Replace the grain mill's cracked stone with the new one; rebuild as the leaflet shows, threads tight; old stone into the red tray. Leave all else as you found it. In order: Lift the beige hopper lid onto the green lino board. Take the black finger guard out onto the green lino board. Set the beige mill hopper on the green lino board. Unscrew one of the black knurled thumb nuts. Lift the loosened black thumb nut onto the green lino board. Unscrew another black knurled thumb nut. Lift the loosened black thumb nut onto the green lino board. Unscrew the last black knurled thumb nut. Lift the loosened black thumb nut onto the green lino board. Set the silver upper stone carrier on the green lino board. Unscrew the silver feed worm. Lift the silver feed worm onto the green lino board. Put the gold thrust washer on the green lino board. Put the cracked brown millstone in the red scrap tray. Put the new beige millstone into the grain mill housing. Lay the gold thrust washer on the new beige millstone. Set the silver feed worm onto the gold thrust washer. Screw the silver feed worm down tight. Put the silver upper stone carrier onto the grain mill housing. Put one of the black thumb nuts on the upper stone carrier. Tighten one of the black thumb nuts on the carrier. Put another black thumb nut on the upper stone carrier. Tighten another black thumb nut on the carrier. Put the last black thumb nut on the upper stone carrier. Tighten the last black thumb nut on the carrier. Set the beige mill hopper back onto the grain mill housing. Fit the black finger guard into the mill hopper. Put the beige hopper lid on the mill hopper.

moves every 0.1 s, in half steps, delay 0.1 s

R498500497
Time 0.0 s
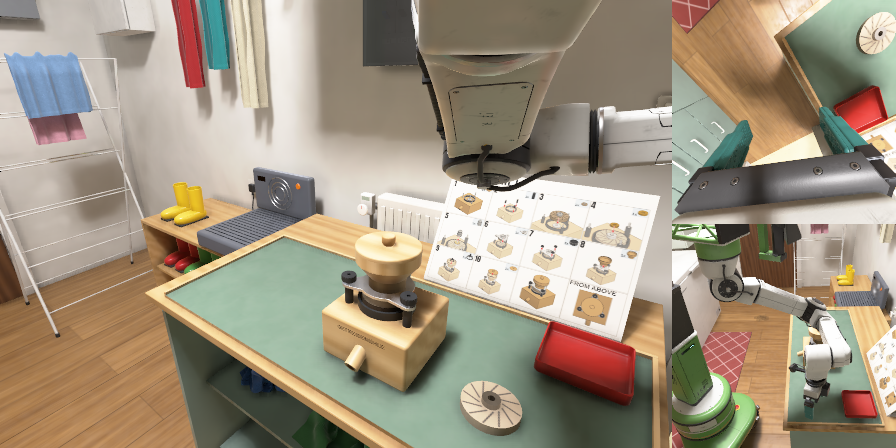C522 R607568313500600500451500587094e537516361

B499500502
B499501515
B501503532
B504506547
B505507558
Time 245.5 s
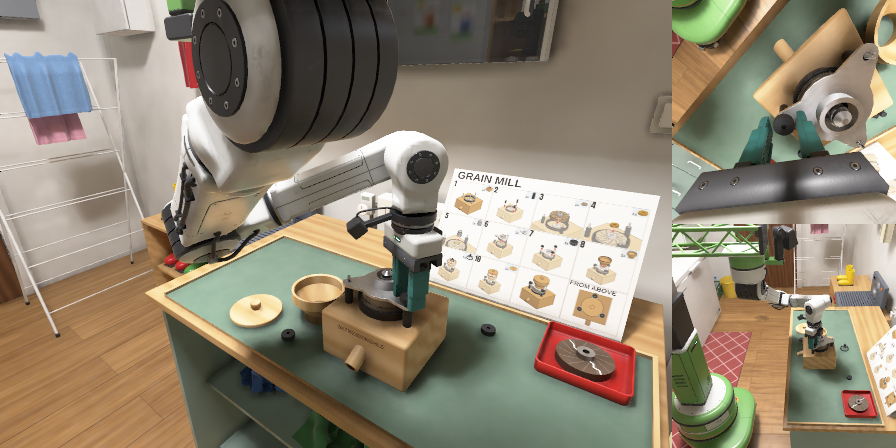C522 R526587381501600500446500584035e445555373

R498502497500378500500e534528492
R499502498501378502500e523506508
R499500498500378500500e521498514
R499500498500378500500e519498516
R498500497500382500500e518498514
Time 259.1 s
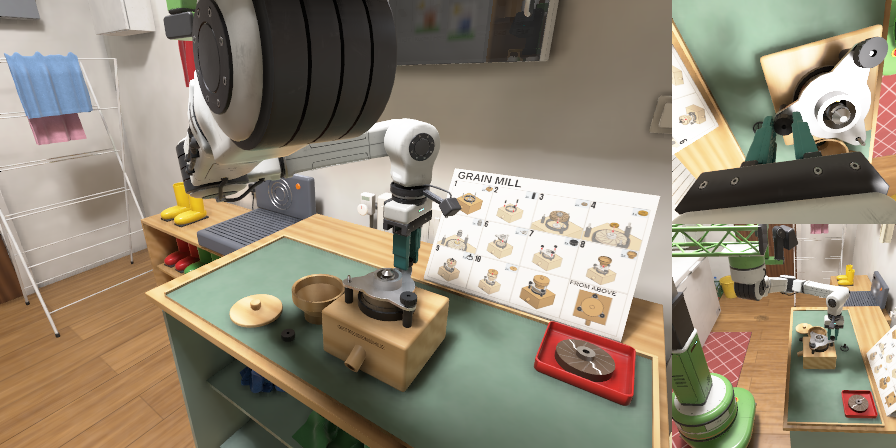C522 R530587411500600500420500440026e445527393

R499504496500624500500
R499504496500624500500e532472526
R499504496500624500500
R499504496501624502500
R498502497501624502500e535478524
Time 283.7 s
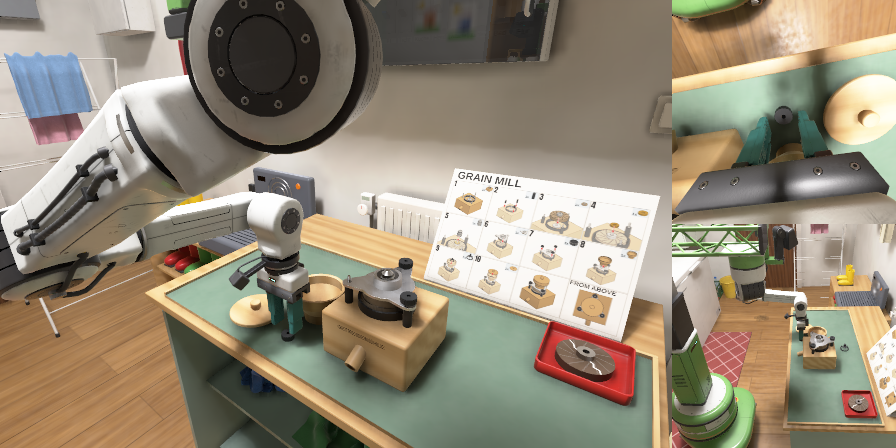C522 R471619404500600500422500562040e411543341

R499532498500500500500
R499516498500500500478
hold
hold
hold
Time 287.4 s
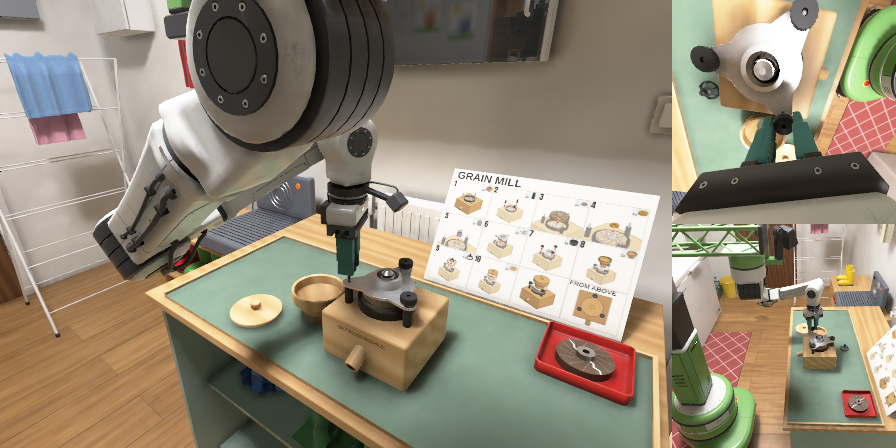C522 R502582399499600500469500405026e428549364

hold
R499502498e519500526
R499508498500500497500e514492525
R498510497e512488526
R498510497e512486529
R499510498e513488530
R499512498e516488531
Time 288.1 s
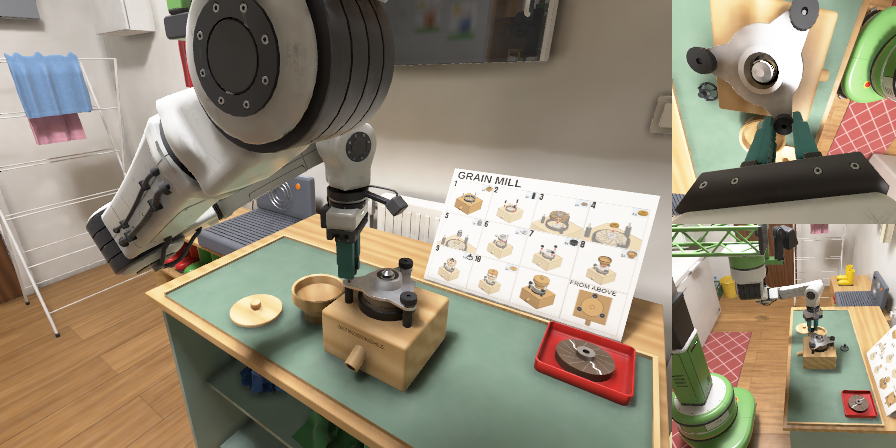C522 R502584399500600500468500405026e425545364

R499512498e516488531
R498510497e516488531
R498508497e519494528
hold
hold
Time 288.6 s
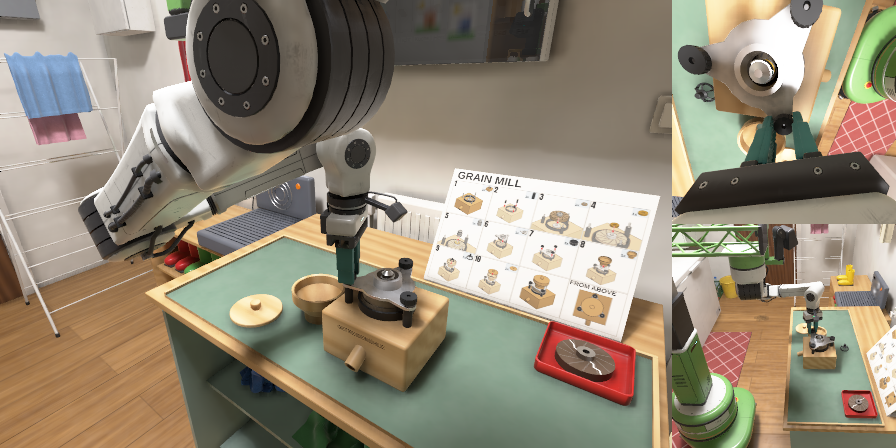C522 R502587399500600500469500405026e423542365

hold
R499504498500530500500e512464546
R499504498500564500500e506444555
R499504498500594500500
R499504498500612500500e516456551
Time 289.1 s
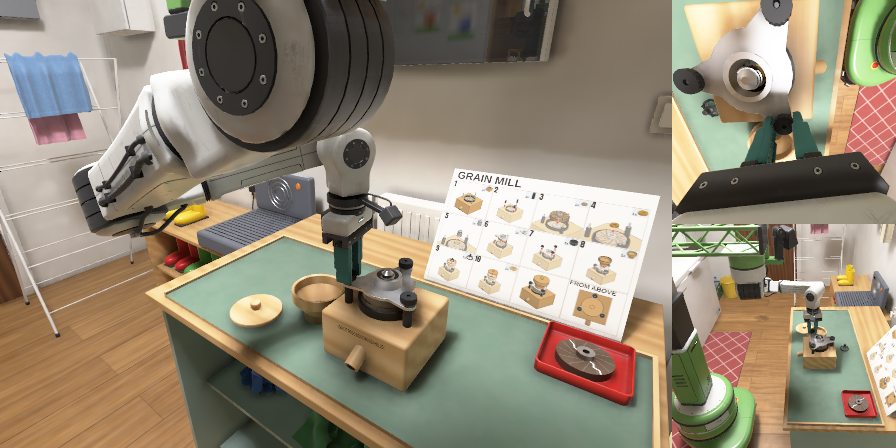C522 R502587399500600500434500425026e420532369

R499504498502622499500
R498504497502622499500
R498502497500618500500
R498502497500616500500
R498502497502618499500
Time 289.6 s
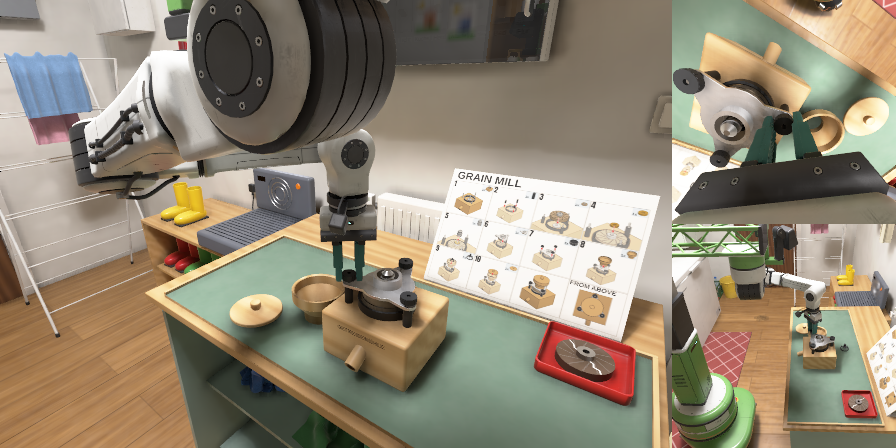C522 R502587399500600500402501522026e418520374

R498502497502620499500
R496502498501622502500
R496502498501622502500
R497502500501622502500e536472545
R497502500501622502500
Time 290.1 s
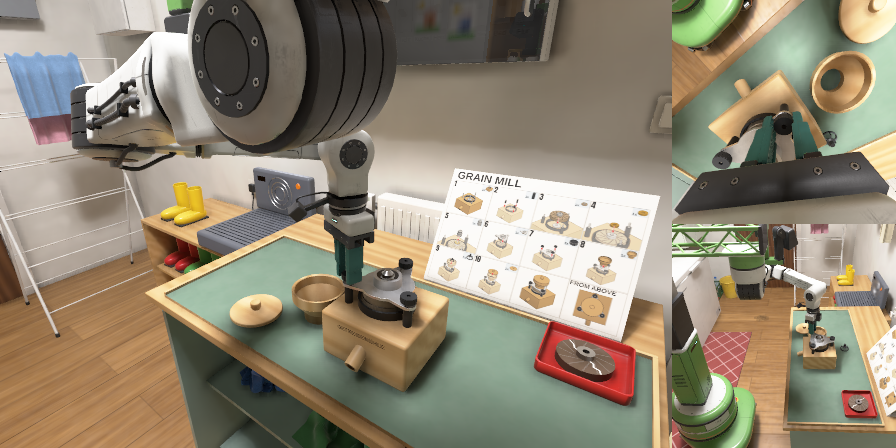C522 R502587399501600500475500597026e419510378

R497502500503620500500
R497502500503614500500e530514527
R497502500503614500500e527526522
R497502500502614499500
R497502500502616499500e527522522
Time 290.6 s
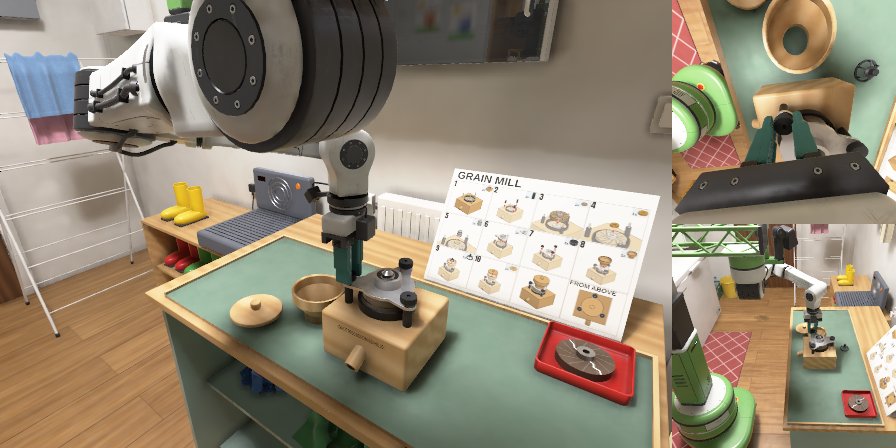C522 R502587399500600500572500569026e420506380

R497502500502616499500
R497502500502616499500e529516526
R497502500502616499500e527522522
R500502500502610499500
R500502500502594499500e529508528
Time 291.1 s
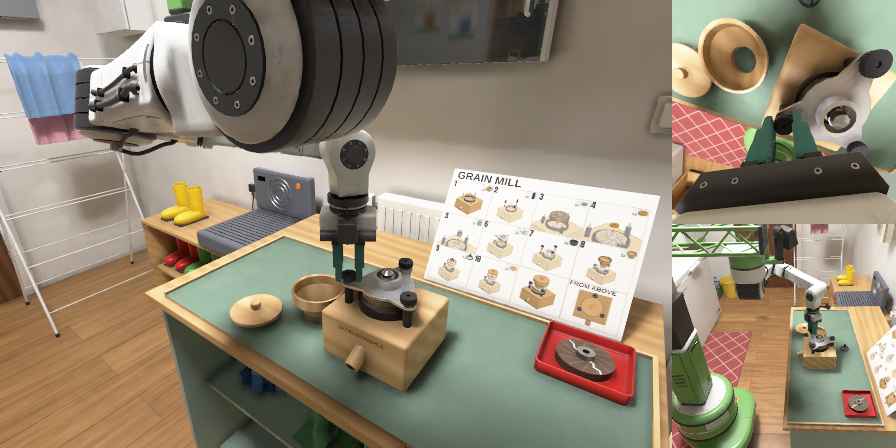C522 R502587399500600500596500473026e420506380

R500502500502570499510e528512527
R497502500502538499500
hold
hold
hold
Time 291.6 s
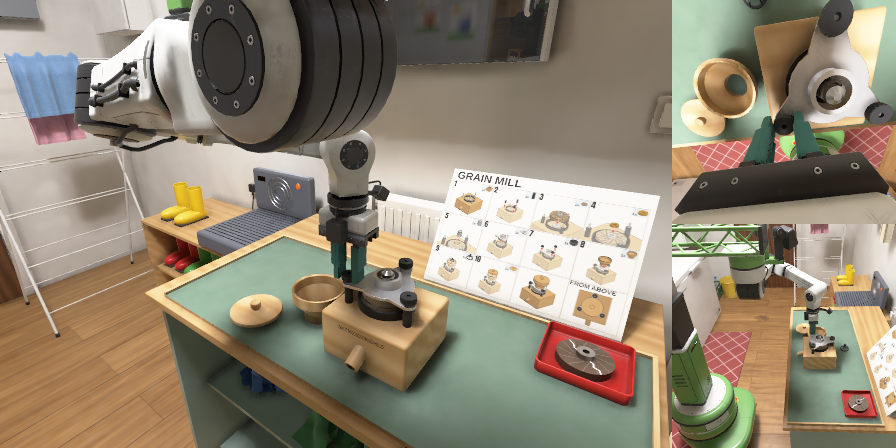C522 R502587399500600500582500443036e420505380

R499500498
R499500498500488500500
R499500498500460500500
R499500498500428500500
R499500498502402499500
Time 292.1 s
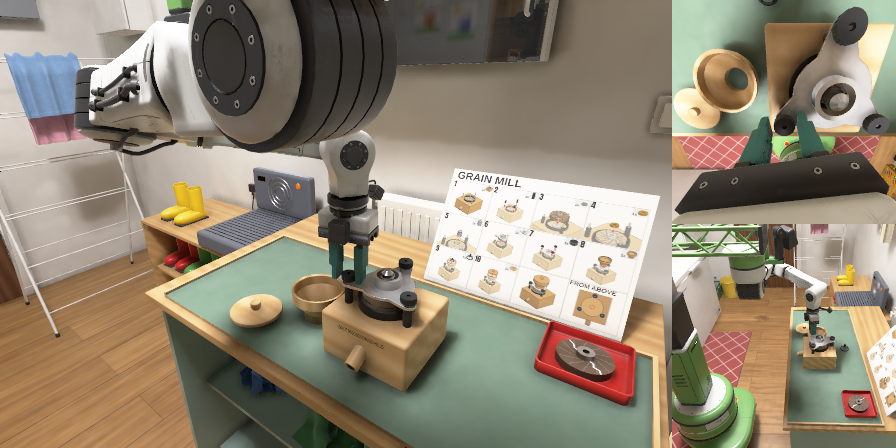C522 R502587399500600500595500468036e420508379

R498500497500386500500
R498500497499378498500
R499500498500378500500
R499500498500378500500
R499502498500378500500
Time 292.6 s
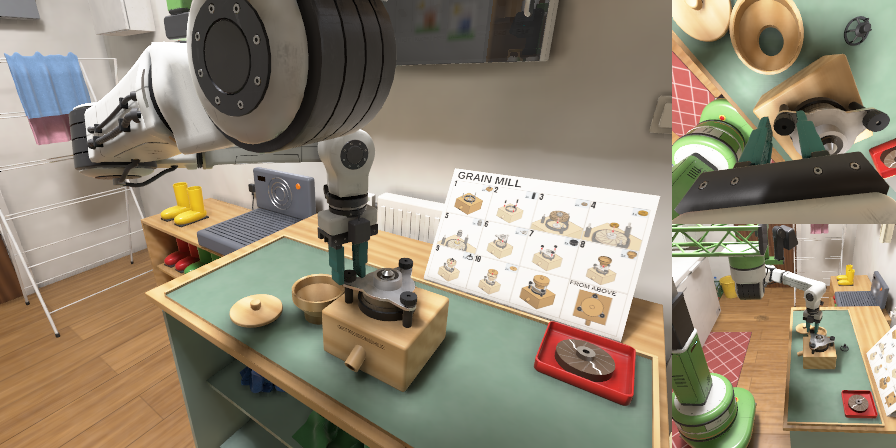C522 R502587399500600500573500568036e419520374

R499500498500378500500
R499500498500378500500
R498500497500378500500
R496502498500378500500e536556505
R499502498500378500500
